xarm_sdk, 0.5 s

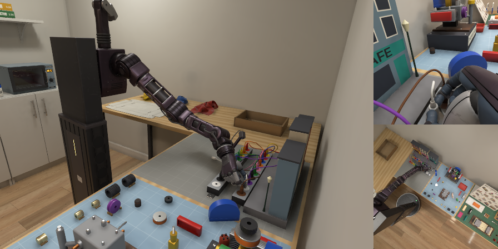R 26 -807 43, 15 -71 -69, -97 -22 2, 2, tips 16 29 91, 15 49 92, 6 38 53, -8 36 47, -18 36 42. Base. Camera -612 -1045 490, 74 58 -35, 63 -78 3
arm.set_servo_cartesian([25.7, -807.3, 43.4, 178.7, -46.3, -76.1])
arm.set_gripper_position(20)
arm.move_thumb(15.9, 28.7, 90.6)
arm.move_index(15.2, 48.7, 91.8)
arm.move_middle(5.7, 37.7, 52.7)
arm.move_ring(-8.1, 36.4, 46.7)
arm.move_little(-18.4, 35.5, 42.5)
base.move(0.0, 0.0, 0.0)

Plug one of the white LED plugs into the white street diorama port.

arm.set_servo_cartesian([27.6, -807.1, 35.9, 178.7, -44.3, -76.1])
arm.set_gripper_position(0)
arm.move_thumb(16.5, 44.9, 81.5)
arm.move_index(18.1, 33.5, 82.0)
arm.move_middle(5.7, 37.8, 52.6)
arm.move_ring(-8.2, 36.5, 46.5)
arm.move_little(-18.1, 35.6, 42.4)
